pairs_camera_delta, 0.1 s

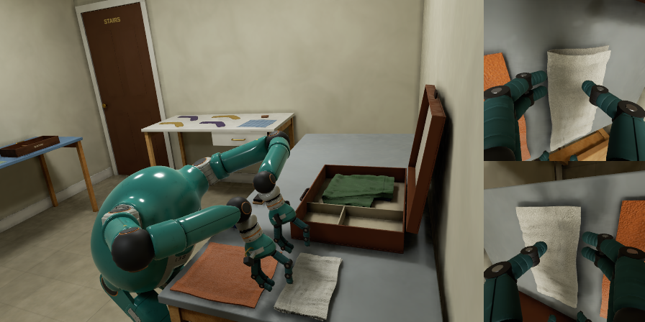R 103 336 990, 48 87 12, -79 37 49, 46, tips 0 -32 145, 12 31 146, -12 31 147. L 182 272 1154, 47 87 12, 78 -36 -51, 47, tips 0 33 145, 12 -31 146, -12 -31 146. Base. Camera 1506, -10 -94 -31

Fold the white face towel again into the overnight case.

R: position x=-2 y=-8 z=-2 rotation rx=+0.5 ry=-0.3 rz=+0.9 thumb thumb_x=+0 thumb_y=+0 thumb_z=+0 index index_x=+0 index_y=+0 index_z=+0 middle middle_x=+0 middle_y=+0 middle_z=+0 | L: position x=-2 y=-8 z=-2 rotation rx=+0.3 ry=-0.2 rz=+0.6 grip=+1 thumb thumb_x=+0 thumb_y=+1 thumb_z=+0 index index_x=+0 index_y=+0 index_z=+0 middle middle_x=+0 middle_y=+0 middle_z=+0
